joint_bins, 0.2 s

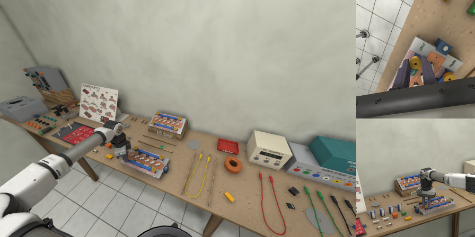R joints -68 95 98 101 87 81 -128, 728 158 58, 0 0 -100, 100 9 0, 22. Torso joints 609. Base. Camera 255 -22 636, 78 -21 -59, -25 -97 0

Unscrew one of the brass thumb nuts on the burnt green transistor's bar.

127 130 130 130 127 125 47 0 128 128 128 128
